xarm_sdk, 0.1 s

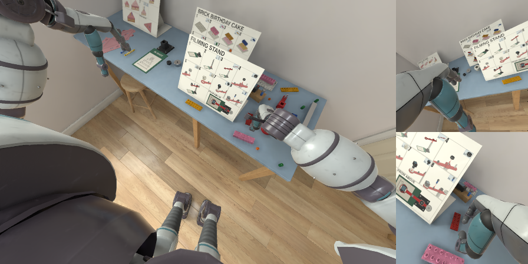R 555 -153 77, 2 8 -100, 99 -16 1, 11, tips 24 36 133, 26 80 135, 9 54 93. L 493 449 343, 0 0 -100, -100 0 0, 119, tips 21 14 152, 30 -130 154, 6 -130 154. Base. Camera 162 18 679, 39 13 -91, 31 -95 0
right.set_servo_cartesian([555.5, -153.0, 76.8, 179.6, -4.9, 80.7])
right.set_gripper_position(76)
right.move_thumb(24.3, 36.3, 132.8)
right.move_index(25.9, 80.3, 135.0)
right.move_middle(8.6, 54.4, 92.7)
left.set_servo_cartesian([493.4, 448.7, 343.3, 180.0, -0.1, -90.0])
left.set_gripper_position(850)
left.move_thumb(21.4, 13.5, 151.9)
left.move_index(29.9, -129.6, 153.6)
left.move_middle(5.8, -130.1, 154.5)
base.move(0.0, 0.0, 0.0)

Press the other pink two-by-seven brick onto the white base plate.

right.set_servo_cartesian([510.4, -146.1, 57.0, 180.3, -5.1, 82.7])
right.set_gripper_position(77)
right.move_thumb(24.4, 36.4, 132.8)
right.move_index(25.9, 80.2, 134.9)
right.move_middle(8.6, 54.4, 92.8)
left.set_servo_cartesian([493.4, 448.8, 343.3, 179.9, -0.1, -90.0])
base.move(0.0, 0.1, 0.0)
